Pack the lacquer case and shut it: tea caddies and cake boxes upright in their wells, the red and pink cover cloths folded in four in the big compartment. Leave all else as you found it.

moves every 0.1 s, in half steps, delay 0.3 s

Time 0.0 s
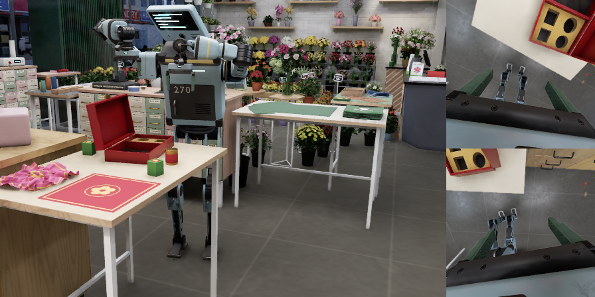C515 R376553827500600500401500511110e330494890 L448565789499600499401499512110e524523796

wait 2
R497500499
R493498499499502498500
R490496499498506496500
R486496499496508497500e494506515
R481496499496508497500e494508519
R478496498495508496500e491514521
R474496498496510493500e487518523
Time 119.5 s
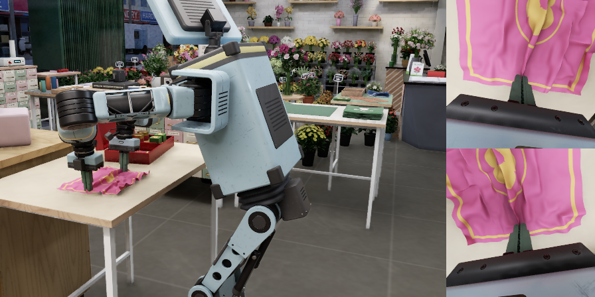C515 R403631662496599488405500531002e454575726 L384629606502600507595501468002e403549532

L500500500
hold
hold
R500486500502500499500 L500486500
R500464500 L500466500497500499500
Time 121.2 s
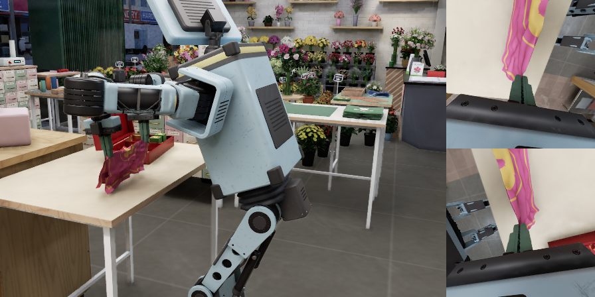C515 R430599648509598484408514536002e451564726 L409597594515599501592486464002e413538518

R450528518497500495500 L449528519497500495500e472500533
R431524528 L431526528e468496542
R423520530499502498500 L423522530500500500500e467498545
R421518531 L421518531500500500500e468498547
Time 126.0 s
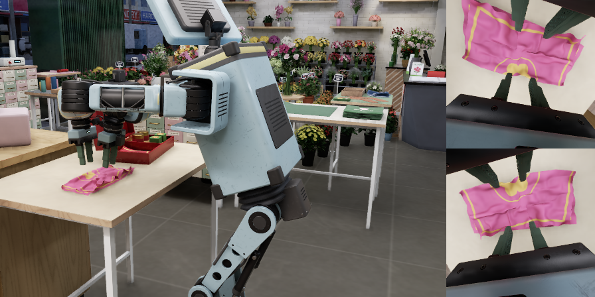C515 R395617631484599506534500594036e443569693 L374615639508600496466499406036e393546569

hold
hold
R504514500499498498500 L497516499503496501500
R507532501500496496500 L497532499504494503500
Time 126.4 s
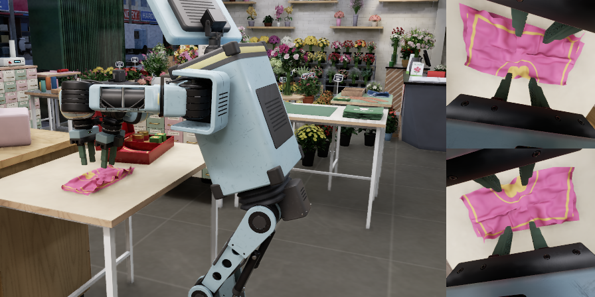C515 R395618631484599506537500593036e443569692 L375616639508600496462499407036e393546569

R507548501499496494500 L499548498502496504500
R504552500498496496500 L499554498502496504500
R503548501 L499550498
R500536500 L500536500
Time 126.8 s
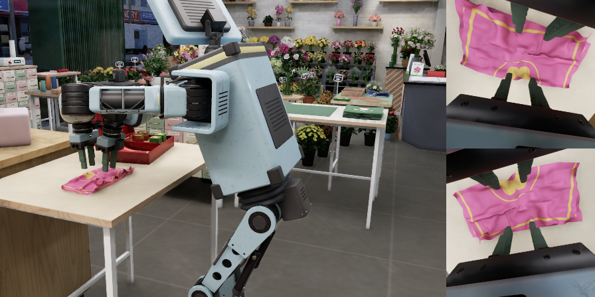C515 R396624630487599506535499594036e444572692 L375622639507600498465500406036e393549568

R500520500 L500518500
L500506500
Le499492503
hold
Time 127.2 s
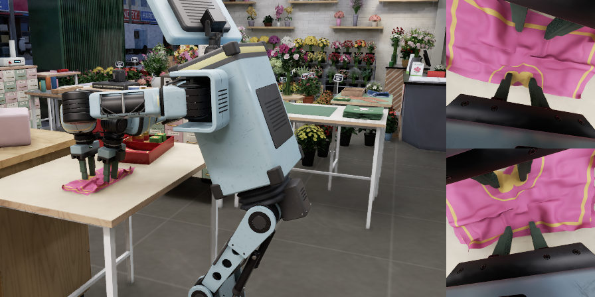C515 R397632631487599505534500594036e445576692 L374630638506600498466500406036e393554569

hold
hold
hold
R500502500 L500502500
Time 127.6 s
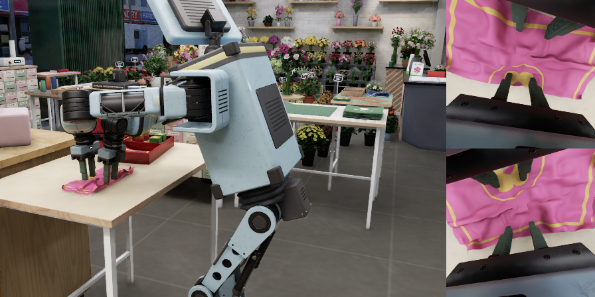C515 R397632631487599505534500594036e445576692 L374630638506600498466501406036e393553569

R500504500 L500504500
R500506500 L500506500
L500506500
R500506500
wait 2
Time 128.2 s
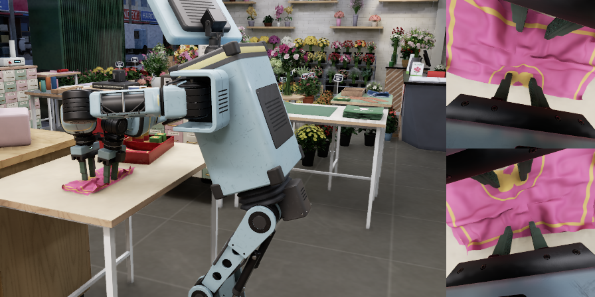C515 R397632630487599505534500594036e446577692 L374630639506600499466501406036e393553569

R498506501499500498490 L500506500500500500490
R498506501499500498490 L500506500500500500490
R500506500502500499490 L500506500499500498490
R500506500502500499490 L499506498499500498490
R499506503500500500490 L501506497500500500490
R499506503500500500492 L502506499500500500492
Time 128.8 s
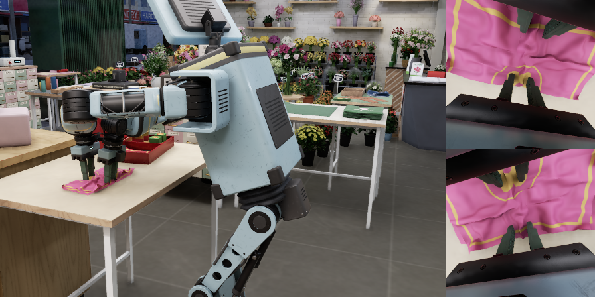C515 R396632630488599504534500594022e446577692 L374630639506600499466501406025e393553569

R499506503502500499494 L500506500499500498492
hold
R499506503500500500495 L499506498500500500495
hold
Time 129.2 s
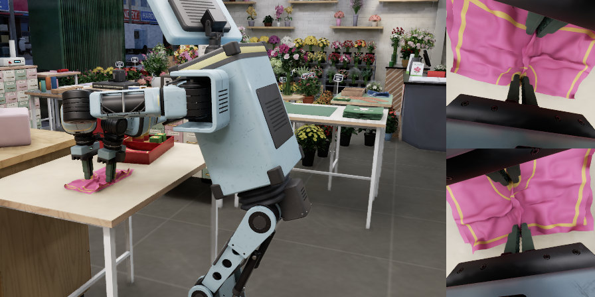C515 R396632630488599504534500594003e446577692 L374630639506600499466501406005e393553569

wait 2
R501504502502500499500
R499500503 L500502500
R498496501 L500496500
R500490500 L500490500
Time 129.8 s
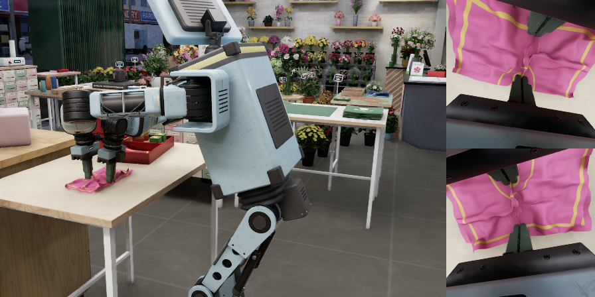C515 R397632630488599504534500594002e446577692 L374630639506600499466501406002e393553569

R500490500 L500490500
R500494500
hold
L499500498
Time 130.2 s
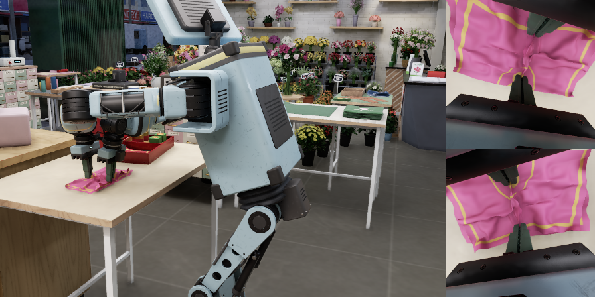C515 R396631631488599505534500594002e445576692 L374629639506600499466501406002e393552569

hold
hold
hold
hold
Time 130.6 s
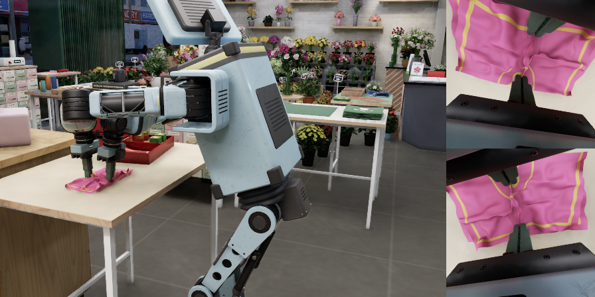C515 R396631631488599505534500594002e445576692 L374629638506600499466501406002e393552569

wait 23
R500484500 L500484500
R500464500 L500462500498502501500
R500436500 L501432502
R501412502 L501410502e501452493
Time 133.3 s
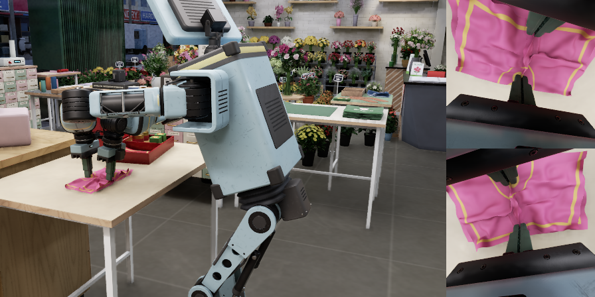C515 R396628630488599505534500594002e445575692 L374626638506600498466500406002e393552568

R501396502e485442506 L500396500e502444492
R504396503500498500500e483422514 L505396502499498498500e503448494
R516410512500490500500e487418530 L516410505499490498500e504456498
R528430526500482500500e497438545 L526428511500482500500e504464500
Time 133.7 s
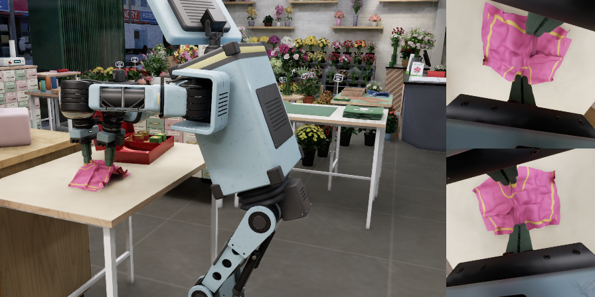C515 R396611631488599505534500594002e443566693 L375609638505600498465500406002e393542567

R543460538500474500500e505472561 L539458518500474500500e504476503
R554484546500468500500 L550484521500466500500e502486504
R556498549501464497500 L554498521499464498500e500492509
R554500550501462497500 L553496522500464500500
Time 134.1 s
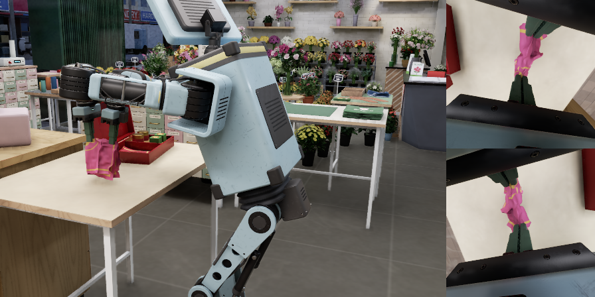C515 R402595636486599503522500598002e442553703 L380593641505600499478500403002e394534566

R554504550502464499500 L554502521500464500500
R553502548502464499500 L556502520500464500500
R553500548501464497500 L556500520500464500500
R552500549499464498500 L557498521500462500500
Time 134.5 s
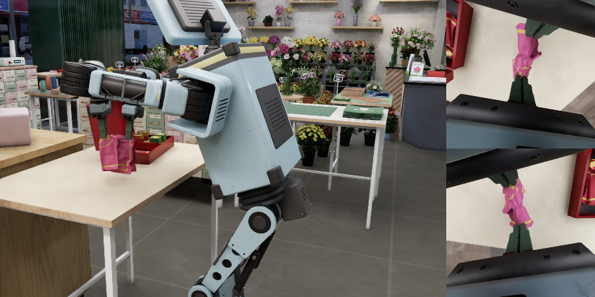C515 R416595648486599499491500600002e446555718 L394593646506600501509500400002e394532569

R551502548500464500500 L560500522500462500500e503482523
R549502549502464499500 L562500521499464498500
R548500547502464499500 L562500521499464498500
R548502547501464497500 L562500521500464500500
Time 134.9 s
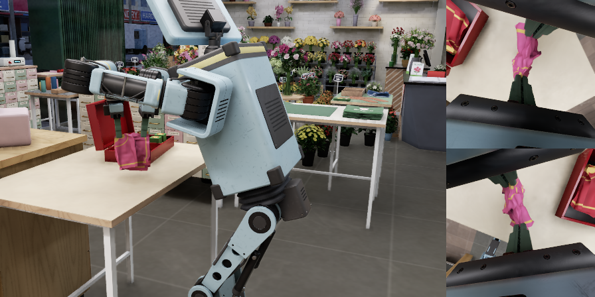C515 R427595657487599495467500594002e453557732 L405593650505600502533500406002e394530573

R546502548499464498500 L561500524500464500500
R545502550500464500500 L560500527500462500500
R536502558502464499500 L554502537500462500500e510482549
R524506566502464499500 L546506548500464500500
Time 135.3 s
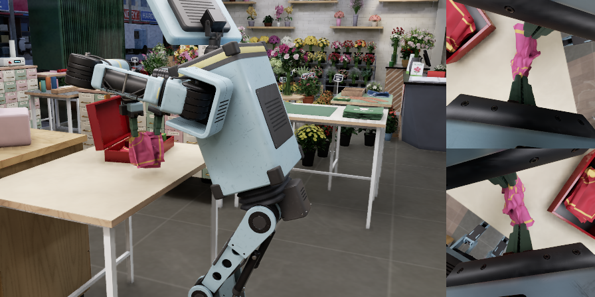C515 R437595668489599492442500582002e462559744 L419593654505600503557500418002e395527580

R515510578502464499500 L537508560500464500500
R508510587501464497500 L531510570500464500500
R505510588499464498500e588494553 L528510573500464500500
R502510588500464500500 L528512573500464500500
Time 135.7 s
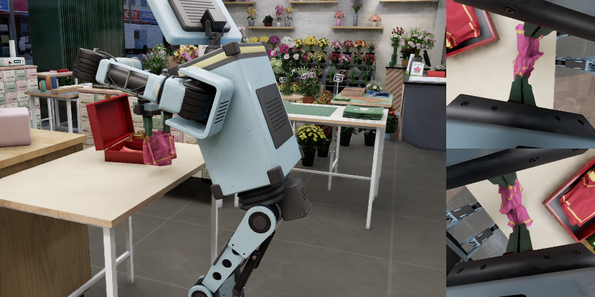C515 R444597682491599490422500563002e477560757 L430594665504600504578500437002e398525593

R504510587500464500500 L529512575501464502500e534502575
R503512585502464499500 L527512574501464502500e536502571
R493514576501468502500 L514512568501468502500e536502562
R480516563502474504500 L497516558502476504500e527510547
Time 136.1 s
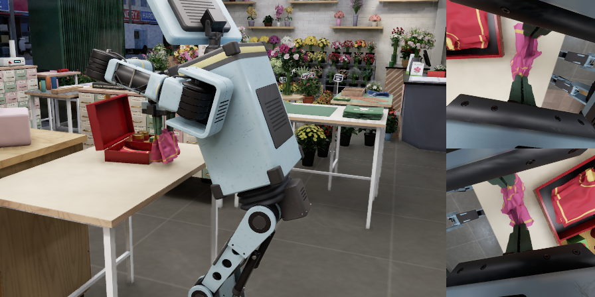C515 R445599702495599487408500539002e495559767 L436597681502600505592500461002e405526610

R452522546504484507500 L465522544504486507500e515514528
R429532529503492510500 L437534530503494510500
R417532520502498512500 L421534522504498512500
R418532517502500512500 L419532519504500512500
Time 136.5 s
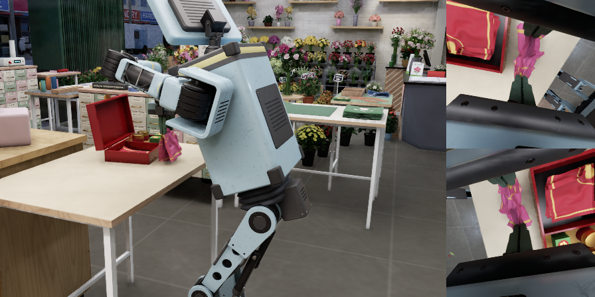C515 R440603716495599488402498521002e503559769 L435601694498600506598503479002e411528621

R422528515503500514500 L421528518503500514500
R423526514504500516500 L423526517502500517500e504512507
R423526512504500516500 L424526516504500516500e504510507
R423526512502500517500 L426526515503500514500
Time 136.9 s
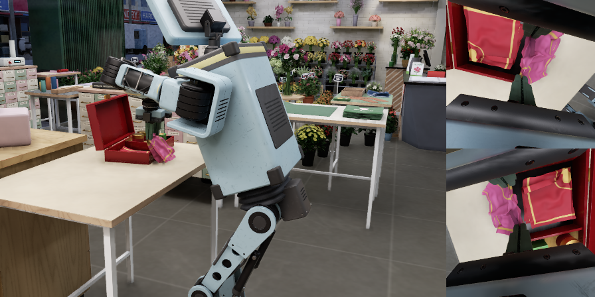C515 R422610721486598489403488520002e495563766 L418608699490599508597512480002e410534622

R427528512501500515500 L430530513503500514500
R431528512502500512500 L434530513502500512500
R437530509504500512500 L439530513503500510500
R440530507501500511500 L442530511503500510500
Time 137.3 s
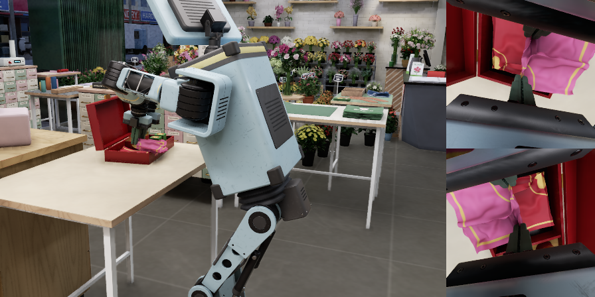C515 R406616724475596491405477519002e488567762 L401614702479597510595523480002e410538623

R451524506500500509500 L453526510502500508500
R464518506501500506500 L465518507501500506500
R481510503 L482510505e507502505
Le504496503
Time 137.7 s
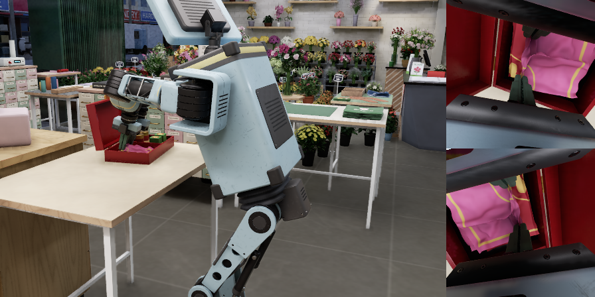C515 R393622727469595492406470519002e482571758 L389620705473595511594529481002e411545626

hold
hold
hold
hold
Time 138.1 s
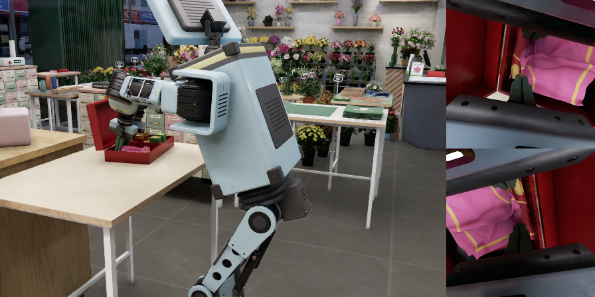C515 R391624727467594493407469518002e481571757 L387622705471595512593531481002e412546627

R500500500500500500512 L500500500500500500512
hold
hold
hold
R500498500 L502496499
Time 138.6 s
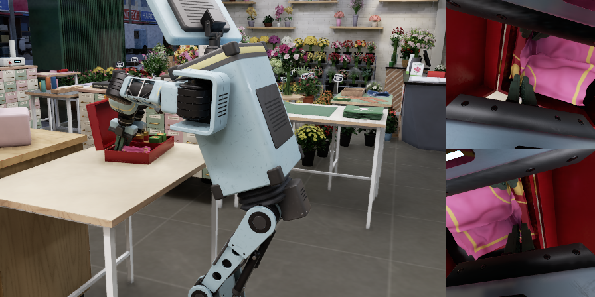C515 R391624727467594493407469519014e481571757 L387621705471595512593531481014e412546627

R503484501 L504482498
R508464502 L505462497
R514436504 L510436493
R515422503501498502500 L515422481
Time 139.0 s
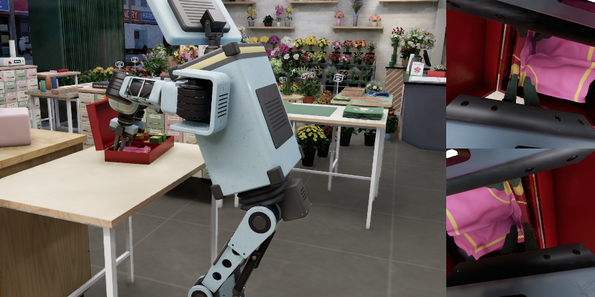C515 R391622727467594493407469518014e481571757 L387620705471595512593531481014e412544626

R509432504505492502500 L516438453498500496500e476440452
R501450506508484502500 L515464426497500490500e467450434
R494462506512476505500 L512480405496498488500e460462417
R490468507515470508540 L513488393494498489540e461468407
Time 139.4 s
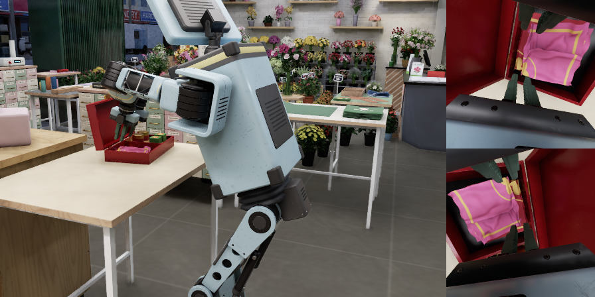C515 R394608728467594494407468516014e482565760 L390606700472595512593530481014e408533619

R490472507517470507540 L515492389494500489540e467474404
R490468507517470507540 L515490389495500487540e474474401
R491470505517470507540 L514492388495498487540
R490470507517470507530 L513492389493498488530
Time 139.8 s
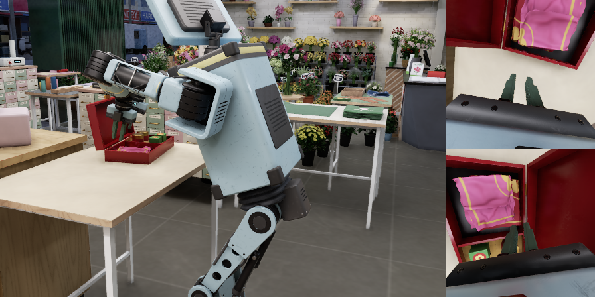C515 R392600730463593497407463492028e482561760 L393602678479597509595523480035e400525600

R492472507516470505500 L514494388493500488500
R492470507518472504500 L515492389495500487500e497492397
R492468507519472506500e497488499 L514490388496500488500e506490397
R492470507519472506500e499480503 L514490388494500489500e513494398
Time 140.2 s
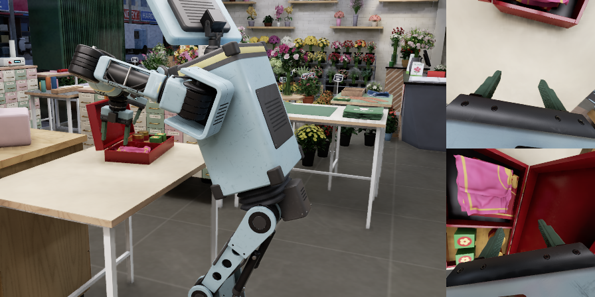C515 R390593731459591500415462463072e482557761 L396599650488599505597512480080e396522577

R494476506520472503500 L514492392493500488500e517504400
R492466507521472505500 L511490403494500489500e521504404
R494470506521470505500 L509494425495498491500
R494470506520472503500 L507496453497498495500
